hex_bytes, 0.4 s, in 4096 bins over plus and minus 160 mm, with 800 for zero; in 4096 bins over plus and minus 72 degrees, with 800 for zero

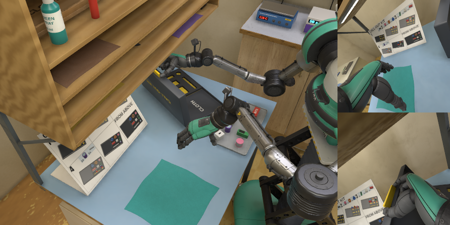R -52 794 1041, -77 33 -54, -58 0 82, 47, tips 17 3 124, 16 87 126, 6 44 63, -10 42 56, -22 42 51. L 100 825 670, 0 100 0, 100 0 -8, 96, tips 15 12 123, 21 -106 124, 4 -106 125, -13 -107 122, -28 -104 102. Base. Camera 1846, 0 71 70, 100 0 0

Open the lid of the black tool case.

8047F56A58008008006067F97937FF7F987A8018007F18668027FC8318047EF82D800800800800800800000800800800800800800800800800800800800800800800800800800
